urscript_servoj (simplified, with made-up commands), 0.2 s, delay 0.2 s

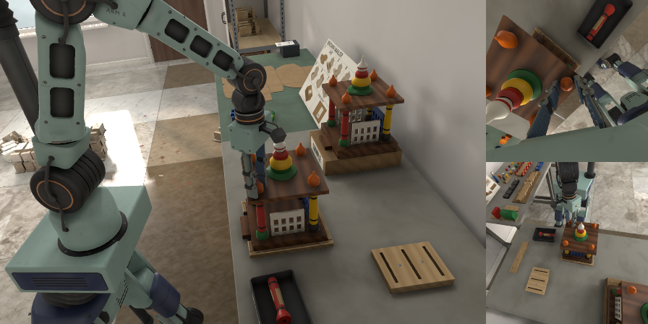R joints 4 14 31 121 -9 47 -122, 386 157 211, 0 0 -100, -43 -90 0, 36. Torso joints 405. Base. Camera 471 -565 765, -13 82 -55, 99 9 -10
servoj([0.0679, 0.2418, 0.5367, 2.1093, -0.1649, 0.8275, -2.1328])
rq_move(189)
set_torso([0.405])
set_base([0.000, 0.000, 0.0000])

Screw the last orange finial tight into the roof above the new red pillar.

servoj([0.1778, 0.2612, 0.6638, 2.1096, -0.2148, 0.8343, -2.8233])
rq_move(213)
